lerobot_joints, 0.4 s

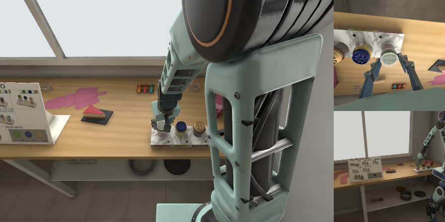R joints -35 16 -15 131 14 16 -12, 434 157 967, 28 10 -96, -34 94 1, 58. Torso joints 399. Base. Camera -1 135 1534, 67 0 -74, 0 -100 0
{"j1.pos": -34.6, "j2.pos": 16.5, "j3.pos": -14.5, "j4.pos": 131.2, "j5.pos": 14.3, "j6.pos": 16.1, "j7.pos": -11.5, "grip.pos": 42, "t1.pos": 399.1, "forward.pos": 0.0, "left.pos": 0.0, "turn_left.pos": 0.0}

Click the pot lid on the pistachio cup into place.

{"j1.pos": -35.0, "j2.pos": 16.0, "j3.pos": -15.0, "j4.pos": 131.0, "j5.pos": 13.8, "j6.pos": 16.8, "j7.pos": -11.1, "grip.pos": 37, "t1.pos": 399.2, "forward.pos": 0.0, "left.pos": 0.0, "turn_left.pos": 0.0}
